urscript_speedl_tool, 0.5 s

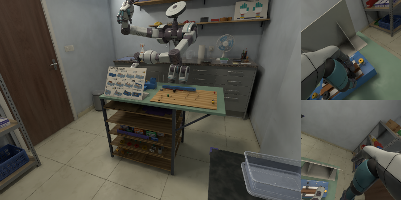R -244 -100 1715, 0 100 0, -63 0 -78, 119, tips 21 -14 152, 30 130 154, 6 130 155. L -218 480 1700, 0 100 2, 43 -2 90, 25, tips 22 -35 153, 34 -80 155, 9 -81 154. Base. Camera 1395, -2 41 91, 100 4 0

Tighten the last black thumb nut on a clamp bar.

speedl(in_tool([0.000, 0.000, 0.000, 0.00, 0.00, 0.00]), a=5) # right
rq_move(0) # right
set_thumb([0.000, 0.000, 0.000]) # right
set_index([0.000, 0.000, 0.000]) # right
set_middle([0.000, 0.000, 0.000]) # right
speedl(in_tool([0.001, 0.000, 0.002, -0.01, 0.00, -0.53]), a=5) # left
rq_move(202) # left
set_thumb([0.000, 0.000, 0.000]) # left
set_index([0.000, 0.000, 0.000]) # left
set_middle([0.000, 0.000, 0.000]) # left
set_base([0.000, 0.000, 0.000])
